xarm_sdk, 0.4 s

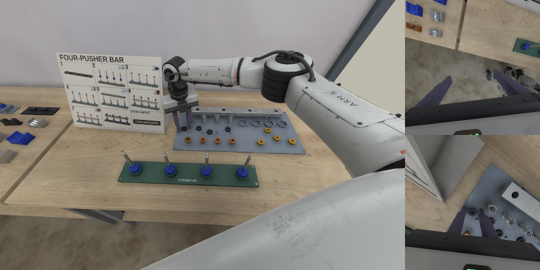R 582 -99 12, 0 0 -100, 5 -100 0, 38. L 392 442 257, 0 0 -100, 0 -100 0, 128. Base. Head -20 50. Camera 142 -26 480, 60 -22 -77, -34 -94 0
right.set_servo_cartesian([581.8, -98.9, 12.3, 179.8, 0.1, 3.0])
right.set_gripper_position(252)
left.set_servo_cartesian([391.6, 442.4, 256.7, 180.0, 0.0, 0.0])
left.set_gripper_position(850)
base.move(0.0, 0.0, 0.0)
head.move(-20.0, 49.9)

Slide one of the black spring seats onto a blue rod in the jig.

right.set_servo_cartesian([581.7, -99.0, 13.2, 180.3, -0.1, 3.0])
right.set_gripper_position(0)
left.set_servo_cartesian([391.4, 442.5, 256.7, 180.0, 0.0, 0.0])
head.move(-19.9, 49.9)
